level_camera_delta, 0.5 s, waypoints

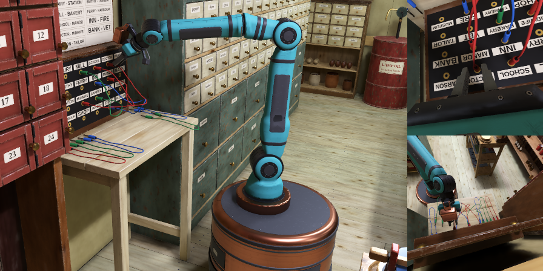R -357 396 1855, -70 64 32, -41 1 -91, 27. Camera 678, 1 36 93, 100 -4 0

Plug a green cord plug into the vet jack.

R572526523500499500500
